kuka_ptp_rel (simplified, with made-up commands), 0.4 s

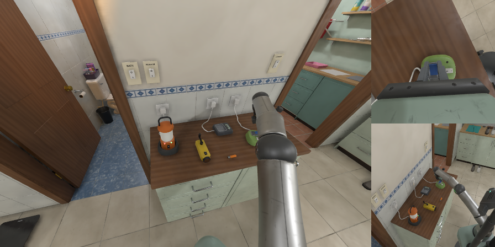R joints -30 57 -14 42 -9 78 83, 716 229 916, 19 -31 -93, -85 -52 0, 20. Torso joints 418. Base. Camera -4 206 1439, 57 51 -64, 67 -75 0

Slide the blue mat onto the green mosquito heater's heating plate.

PTP_REL {A1 -0.82, A2 -0.18, A3 0.01, A4 2.08, A5 -0.13, A6 -1.77, A7 0.60}
GRIP(17.9)
